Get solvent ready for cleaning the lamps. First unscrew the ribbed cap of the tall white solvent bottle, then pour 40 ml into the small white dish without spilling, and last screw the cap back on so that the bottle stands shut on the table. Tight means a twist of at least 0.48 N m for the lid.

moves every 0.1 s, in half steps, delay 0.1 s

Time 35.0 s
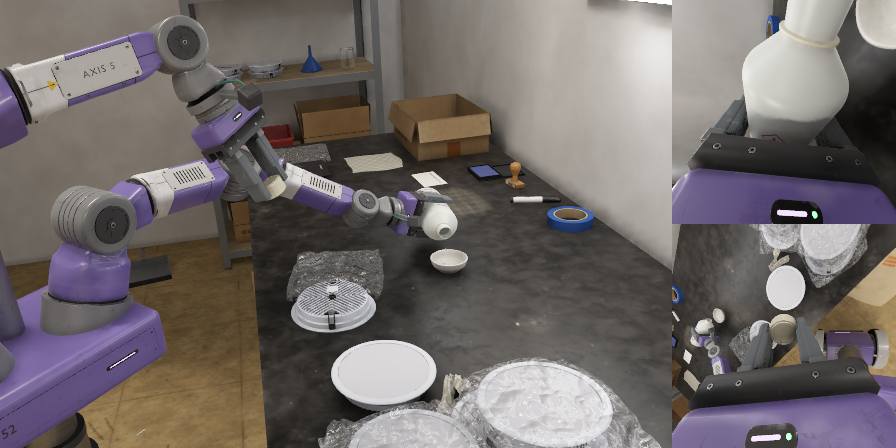C524 R471579465542591507451529418035e384544424 L555659610587532538467594497080e438607572

hold
hold
hold
hold
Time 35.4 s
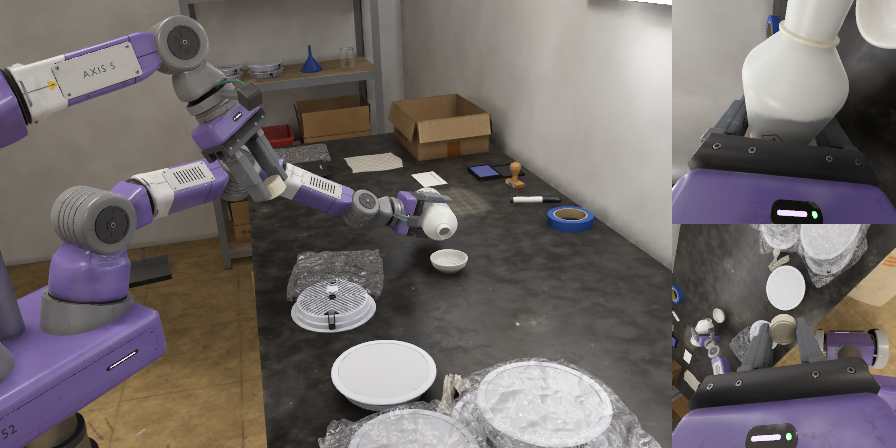C524 R471579465542591507451529418035e384544424 L555659610587532538467594497080e438607572

L500498500503500499500
hold
hold
hold
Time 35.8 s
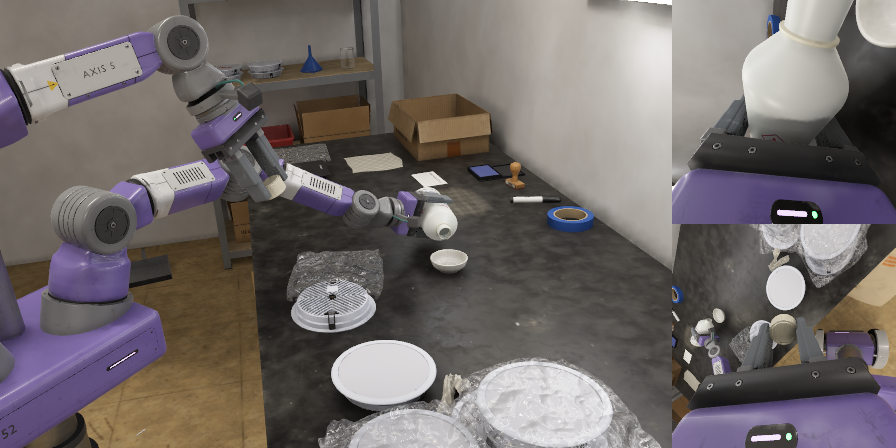C524 R471580465542591507451529418035e384544424 L555659610587531539467595498080e438607572

hold
L500496500502500501500
hold
hold
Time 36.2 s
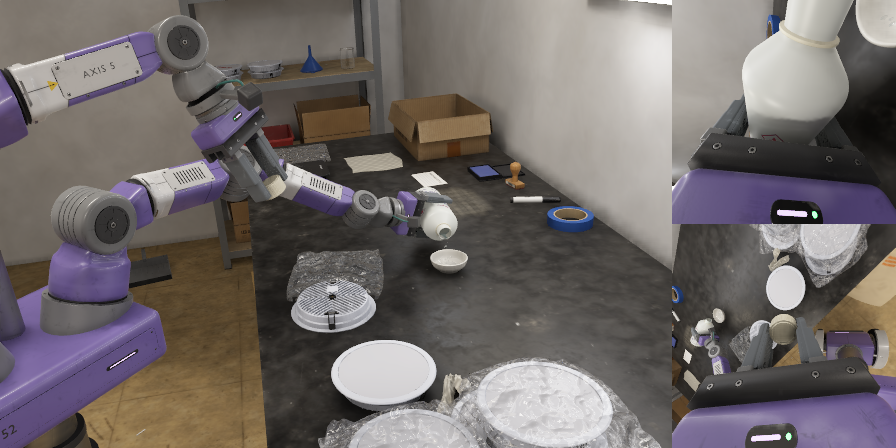C524 R471580465542591507451529418035e384544424 L555659610587531539467594498080e438607572

hold
hold
hold
hold
